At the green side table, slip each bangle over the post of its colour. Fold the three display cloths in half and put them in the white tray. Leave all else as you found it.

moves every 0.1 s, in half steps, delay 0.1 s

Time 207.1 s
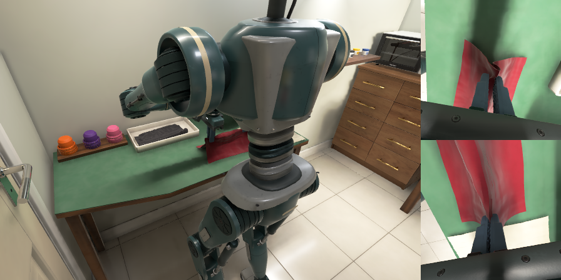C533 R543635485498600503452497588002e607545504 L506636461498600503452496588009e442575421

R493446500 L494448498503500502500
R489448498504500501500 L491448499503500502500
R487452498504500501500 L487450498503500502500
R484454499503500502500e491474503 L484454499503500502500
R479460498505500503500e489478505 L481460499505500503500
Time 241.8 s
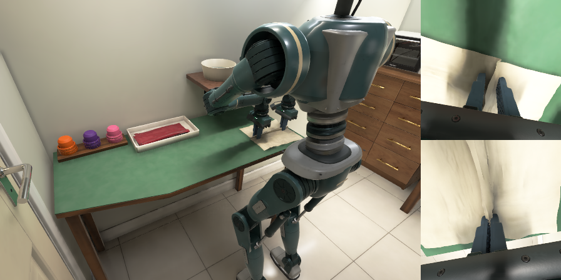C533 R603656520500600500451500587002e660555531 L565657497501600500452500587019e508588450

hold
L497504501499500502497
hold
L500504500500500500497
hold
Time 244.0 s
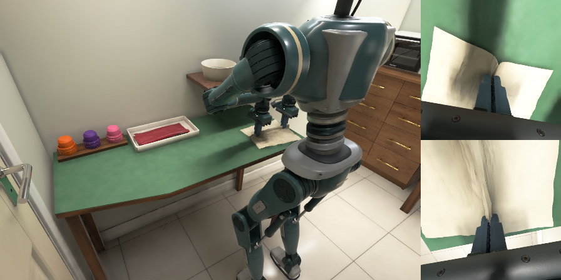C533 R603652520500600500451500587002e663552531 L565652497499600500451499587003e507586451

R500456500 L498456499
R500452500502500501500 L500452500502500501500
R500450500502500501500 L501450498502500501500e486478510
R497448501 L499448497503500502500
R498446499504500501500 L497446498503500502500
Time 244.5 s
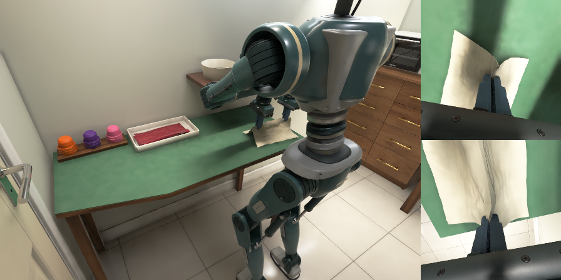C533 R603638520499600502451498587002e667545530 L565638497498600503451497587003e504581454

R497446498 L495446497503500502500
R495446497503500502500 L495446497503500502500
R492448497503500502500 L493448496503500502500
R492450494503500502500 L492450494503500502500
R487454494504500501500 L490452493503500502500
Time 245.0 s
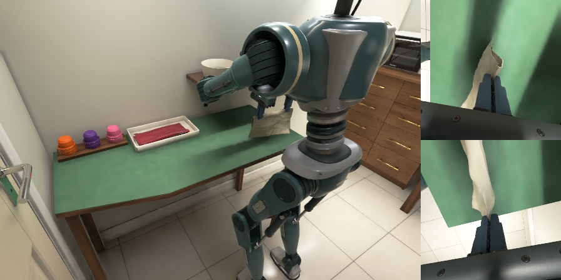C533 R601625519497600505452494587002e671541529 L564626496496600506451493587003e501576455

R487460491506500502500 L486458493505500503500
R482464491505500503500 L482464491505500503500e478472504
R481472489505500503500e484486509 L482472488505500503500e473466504
R479480488505500503500 L482480488505500503500e474470499
R482490488505500503500 L482488488505500503500e479482495
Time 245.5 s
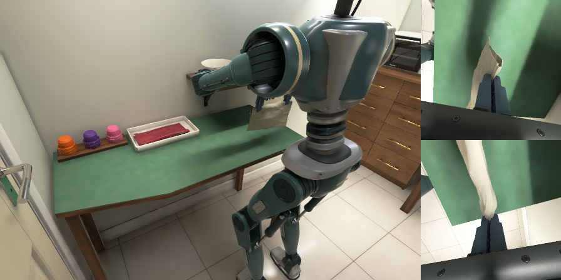C533 R597616517495599510452489587002e668538530 L560616494494599510452488587003e495570456

R485494490505500503500 L484494492505500503500
R492498494 L492498494
R497500498502500501500 L497500498
hold
hold
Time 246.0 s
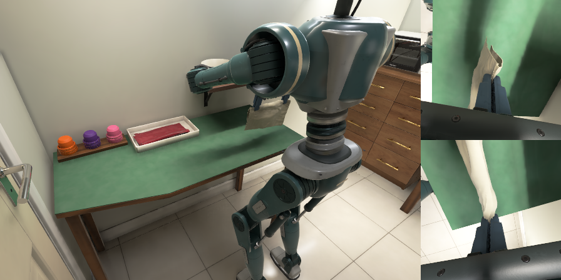C533 R594615515493599512452486587002e666538531 L557615492492599513452485586003e493568455

hold
hold
hold
R502500501
hold
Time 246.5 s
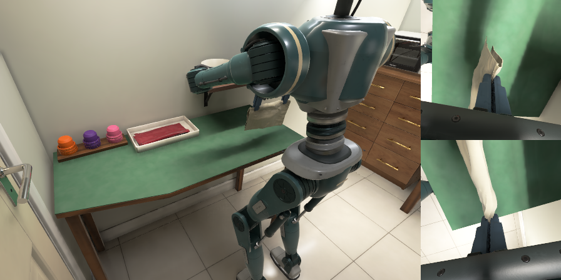C533 R594615515493599512452486587002e666538531 L557615492492599513452485586003e493569455

hold
hold
R499500502501500498500
hold
hold
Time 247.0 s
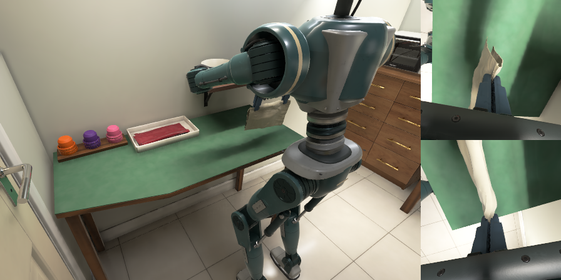C533 R595615515493599513452486587002e666538531 L557615492492599513452485586003e493569455

B500501500
B500505500
B501511500
B502516500
B502521500
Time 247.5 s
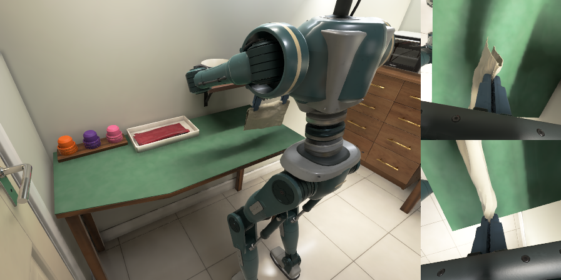C533 R592615514493599513452485587002e662538530 L555615491492599512452485586003e490569453

B502525500
B502529500
B502532499
B503535499
B503537500
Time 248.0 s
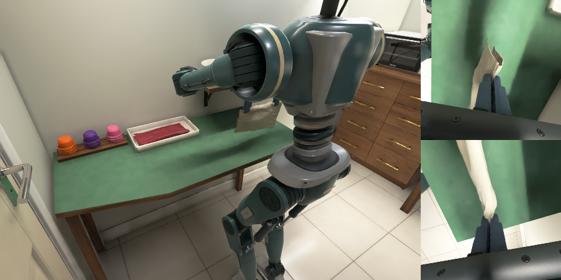C533 R579615507493599513452486587002e649538522 L542615484492599513452485586003e476569446

B503538500
B503538500
B503538499
B503538500
B503537500
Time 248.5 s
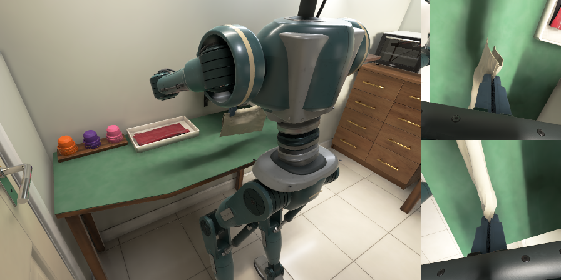C533 R562615498493599513452486587002e631538513 L524615475492599513452485587003e459569437

B503535500
B502532499
B502528500
B502524500
B502520500
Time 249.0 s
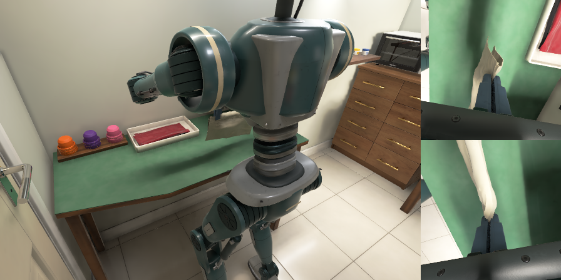C533 R547615490493599513452485587002e617538506 L509615467492599513452485587003e444569429

B501516500
B501511500
B500506500
hold
hold
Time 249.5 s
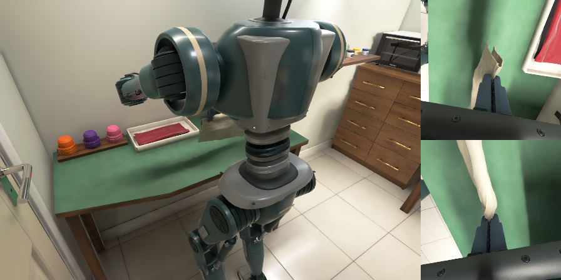C533 R541615487493599513452486587002e613538503 L504615464492599513452485587003e440569427

hold
hold
hold
hold
hold
R493500503502498501500 L497500498
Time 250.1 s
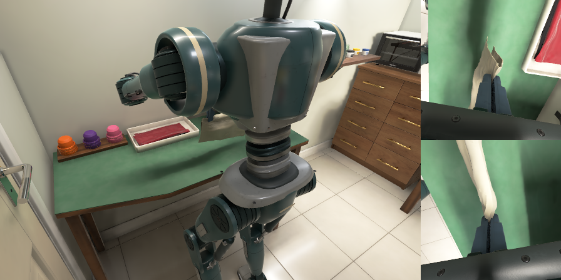C533 R541615487493599513452486587002e613538503 L504615464492599513452485587003e440569427

R486498503 L492500494503498499500
R482498498502498501500 L487500491
R481498492502500501500 L483500489
R482500488503500502500 L483498486502500501500
R480498487503500502500 L480498484503500502500
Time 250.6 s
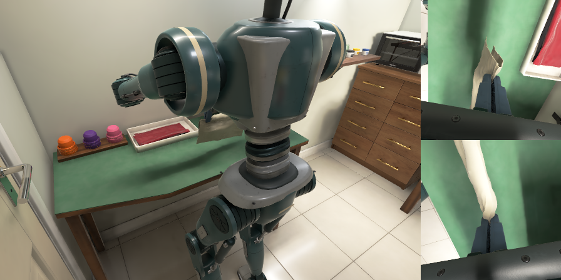C533 R537615486492599514452483586002e608538505 L501615462492599514451484586003e437569424

R476498482 L475498483503500502500
R473498479502500501500 L472498481503500502500
R468498479503500502500 L470498480
R467498478 L467498478503500502500
R462498477503500502500 L462498477
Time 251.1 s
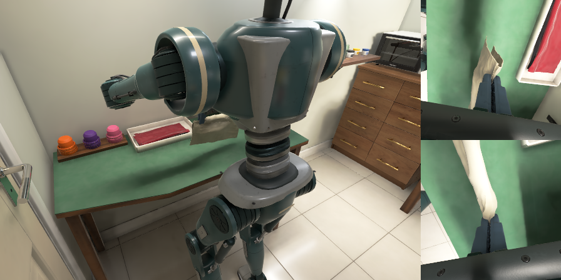C533 R530614481490598517452481585002e597540508 L493614457491598517452481585003e430568418

R461498476503500502500 L459498475503500502500
R457496474504500501500e431498509 L456498475503500502500
R455496474503500502500 L455496474503500502500
R449496475503500502500 L449496475503500502500
R449496475503500502500 L446496476503500502500
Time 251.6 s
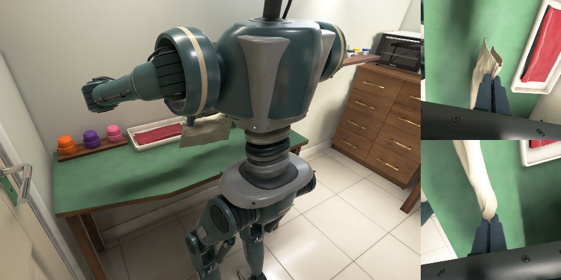C533 R518613474489597520452477585002e580541510 L482614450489597520452477585003e421565406

R445496478505500503500 L442496478505500503500
R441496480505500503500 L441494480
R438496485505500503500 L436494484502498504500
R435494490 L433494489502498504500
R435494497505500503500 L433494496505500503500
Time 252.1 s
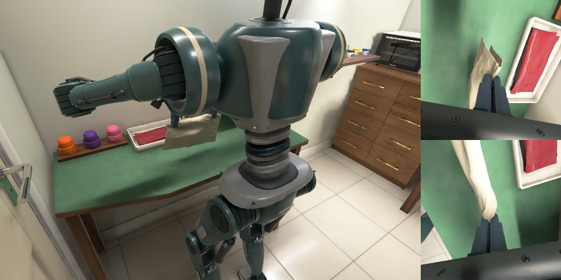C533 R503612470487596523453473584002e563542507 L466612445487596523452473584003e412560390

R435494504 L433494503505500503500
R434494516505500503500 L432494515505500503500
R434494526505500503500 L433494525505500503500
R439496534505498503500 L437494532505500503500
R443496541505500503500 L443496539505500503500
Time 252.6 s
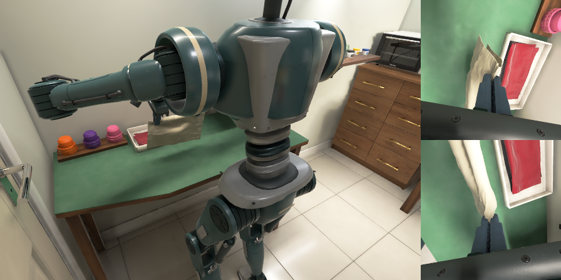C533 R486611474485595527453469583002e552542504 L449611450484595527453468583003e409555378

R448496549505500503500e481490492 L447496546e496488502
R451496551505500503500 L449496550505500503500e500488514
R456498555505500503500 L454498554505500503500
R459500557505500503500 L459500554505500503500
R462502556505500503500 L463500555505500503500
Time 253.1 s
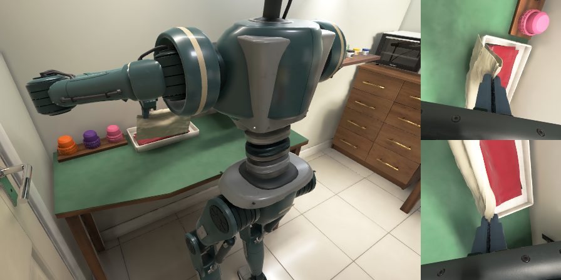C533 R473610487482593531454464581002e548541502 L437611463482593531454464581003e409553381

R464502558505500503500 L465500556505500503500
R467502557505500503500 L468502555505500503500
R469504556506500502500 L470504555
R473506554506500502500 L472504553505500503500
R474506553505500503500 L473504551
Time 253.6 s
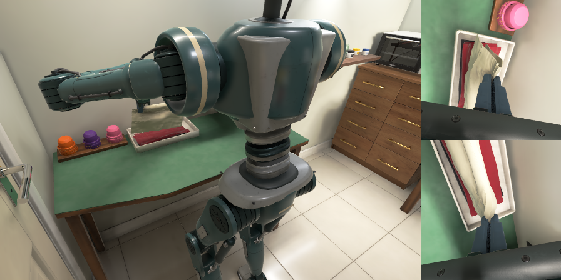C533 R465611502481592535455460580002e545542501 L428612478480592534455460580003e411555390

R475506551 L474506550505500503500
R478508548503500502500 L477506549
R479510546505500503500 L479508546503500502500
R481510543 L479510542505500503500
R482510541503500502500 L482510538
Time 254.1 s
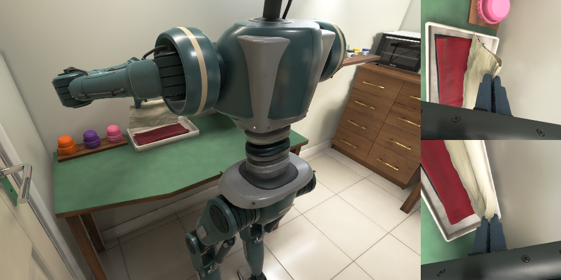C533 R459613514479590537456457579002e543545499 L422614490478590537456457579003e414556398

R483512537503500502500 L484512535503500502500e510500524
R485514533503500502500 L486512532503498502500
R489514531503500502500 L487512530
R489512527504500501500 L489514527504500501500
R491512520504500501500 L490514522
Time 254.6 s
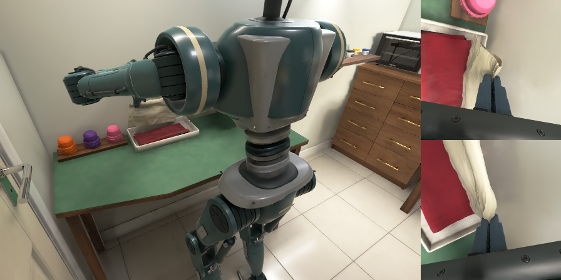C533 R455617523477589540456454577002e539547497 L419617499477589540456454577003e417557404

R493512517503500502500 L492514516
R494512516 L494512513502500501500
R495510511502500501500 L496510509
R496508507 L496508507501500503500
L498504503
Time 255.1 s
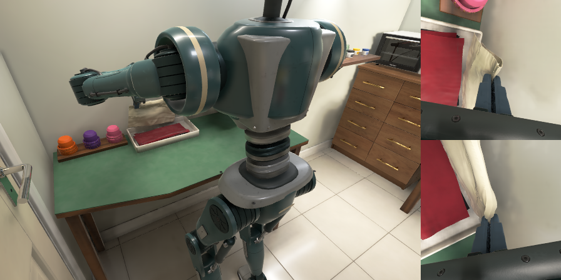C533 R454619526477588541457453577002e538550495 L417620502477588541457453577003e418559406

R501502503502500501500 L499502502502500501500
L500500500
hold
hold
hold
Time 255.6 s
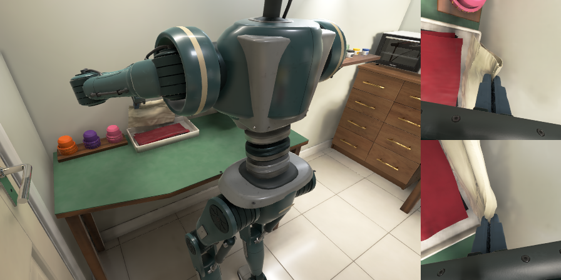C533 R454620526476588542457452576002e538550495 L417620502476588542457452576003e418559406

L498500499
hold
L498500499
hold
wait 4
Re497492501
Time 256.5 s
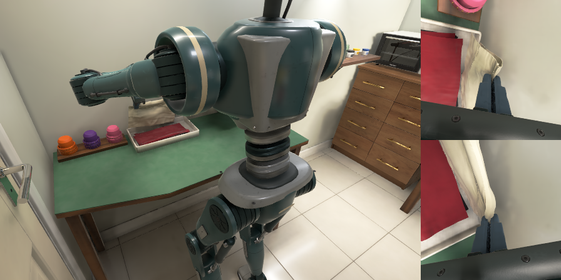C533 R454620526476588542457452576002e538550495 L417620502476588542457452576003e418559406

R500500500e487474498
Re482458495
Re481454492
Re482460491
Re479464488
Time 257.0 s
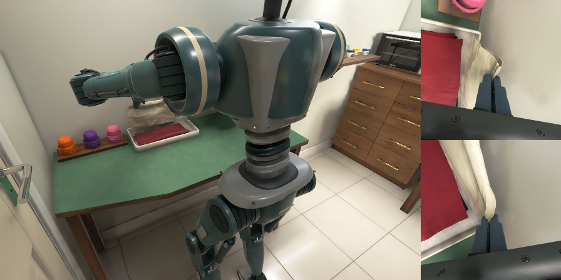C533 R453620526476588542457452576002e534541494 L417620502476588542457452576003e418559406

Re476464482
Re476466479
Re472460474
hold
hold
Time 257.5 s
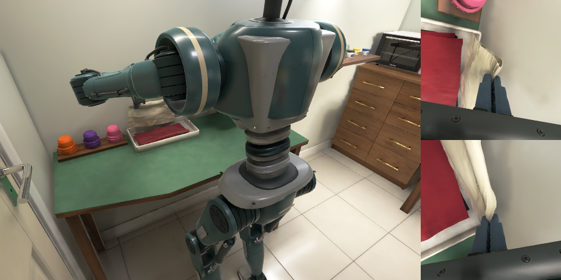C533 R453619526476587542457451576002e529533490 L417620502476588542457452576003e418559406

hold
hold
hold
hold
hold
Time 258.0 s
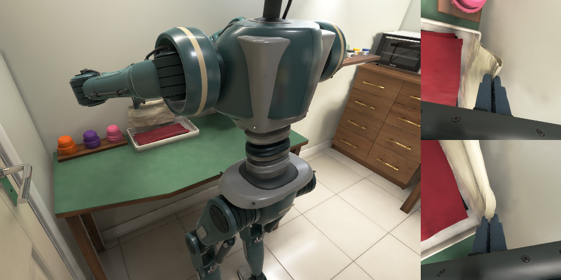C533 R453620526476588542457452576002e529533490 L417620502476588542457452576003e418559406

hold
hold
R501512498501500498500 L501512498
R502526497e499526502 L502524497
R504536493e504532505 L503534492
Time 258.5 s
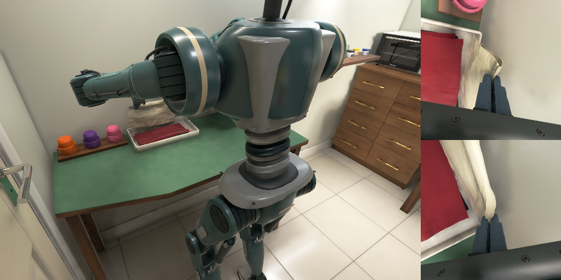C533 R454622526477588542456452576002e529535490 L417623501476588542457452576003e419560406

R507534493e507532507 L504534491e501508496
R509530487e510528507 L506532487e500510493
R510526485e513524509 L507524486
R509520487e510516507 L507520486
R508514488e508510506 L505514489502500501500
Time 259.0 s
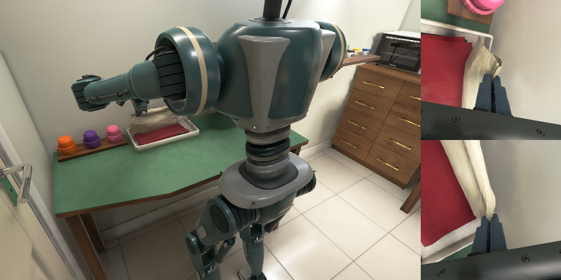C533 R456630522476588542457452576002e532542492 L419630498476588542457452576003e419563404

R507512490502500501500e508510506 L506514487
R508514488e508512506 L506514487
R509516487e507512504 L506514487
R509514487e508514506 L506516487
R509514487e507514504 L507516486
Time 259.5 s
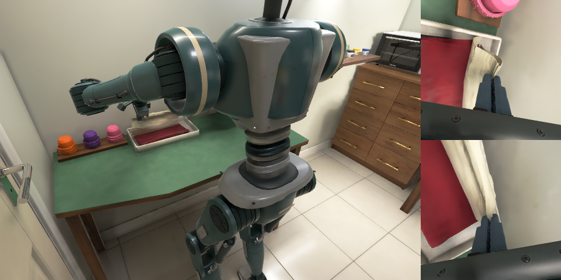C533 R458633519476587543457451576002e534545493 L421633495476587543457451576003e418565401

R509516487e509514504 L508516484501500503500
R510516485 L508516484
R510518485 L508516484
R511518483503500499500 L508518484
R511518483e506514502 L509518482
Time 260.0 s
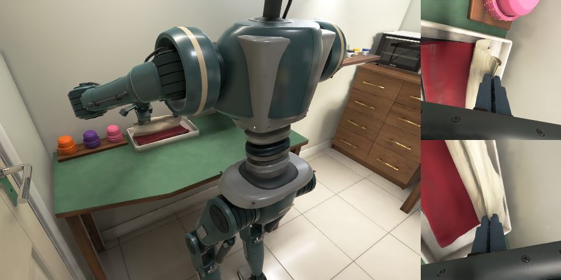C533 R460638515476587543457450575002e535547494 L423638491476587543457451576003e418567399

R511516483e509518504 L509516482502500501500
R511516483e509518504 L509516482
R511516483e506514502 L509518482
R512516482 L508516481
R512516482502500501500 L509516482
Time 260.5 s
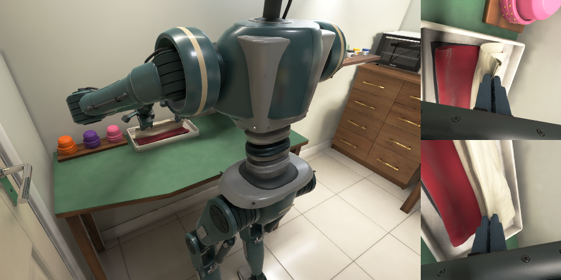C533 R463642510476587543457450575002e537551494 L426642486476587543457450575003e418569395

R512516482 L511516481
R512514482 L509514482502500501500
R511514481 L509514480
R511512481 L509514480
R509510482 L509512482
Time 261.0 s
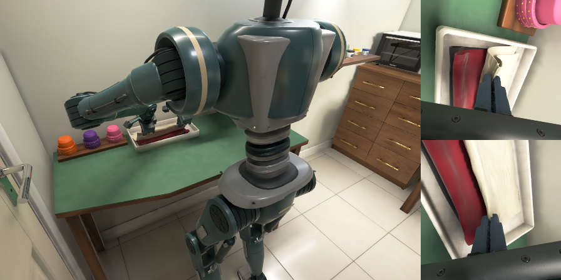C533 R465645506475586544457450575002e538553494 L429646481475586544457449575003e418571392

R511508483 L509508482
R511508483502502501500 L509508482
R511508483 L509506482502500501500
R510506485 L508506484
R510504485 L507504486
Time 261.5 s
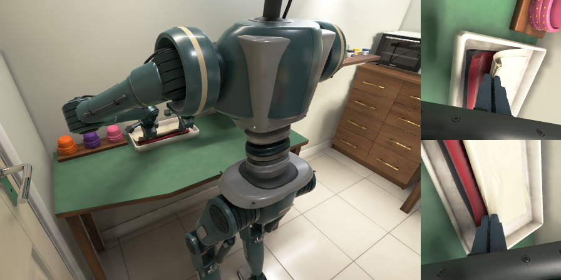C533 R468647502475586545458449575002e538554494 L431648477475586545458449575003e417572389

R510504485 L507504486
L504502491
hold
hold
hold
R502500501501500498516 L498500499499500502517
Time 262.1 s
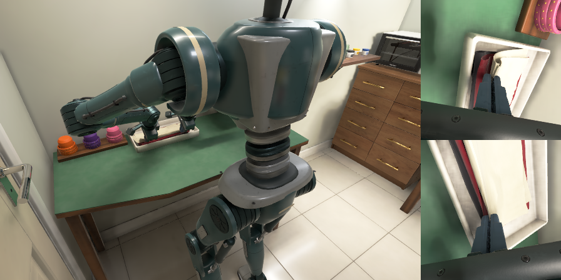C533 R469648500475586545458449575002e538554494 L432648475475586545458449575003e417573387

hold
hold
hold
hold
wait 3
R498498499
